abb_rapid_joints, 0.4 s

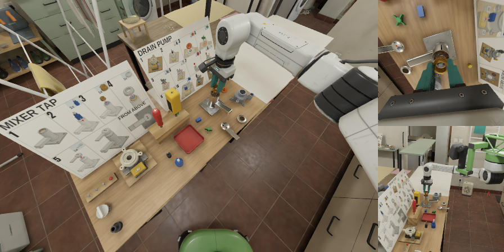R joints 28 74 -82 61 -108 89 -93, 928 67 140, 0 0 -100, 81 59 0, 30. Torso joints 552. Base. Head 0 63. Camera 505 195 573, 45 0 -89, 0 -100 0
MoveAbsJ [27.8,74.4,-81.8,61.3,-107.6,89.2,-93.4], vmax, fine, tool0;
g_MoveTo 29.8;
Set_torso [552.3];
Set_base [0.0,0.0,0.0];
Set_head [-0.1,63.0];

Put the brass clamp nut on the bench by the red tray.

MoveAbsJ [28.8,75.9,-81.1,64.1,-106.4,91.6,-87.5], vmax, fine, tool0;
g_MoveTo 0.8;
Set_base [0.1,-0.2,0.0];
Set_head [0.0,62.9];
